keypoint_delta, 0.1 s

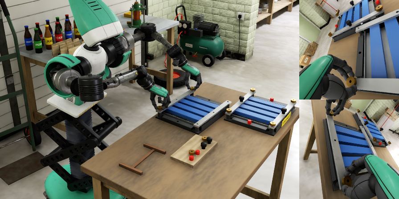R 45 877 1648, -1 100 1, 98 1 20, 17, tips 14 31 124, 23 64 125, 6 63 124, -9 40 58, -21 41 53. L 224 876 1868, 0 100 1, -99 -1 15, 17, tips 17 -31 124, 24 -63 124, 6 -63 125, -10 -41 58, -21 -40 53. Base. Camera 940, 0 45 89, 100 0 0

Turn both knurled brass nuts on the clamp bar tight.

R500499502517501510488500484t503517494i498490497m500492497r499501499l500501498 L501499501518501505481501493t500482494i498507498m500508497r500499499l500499499 B500500500
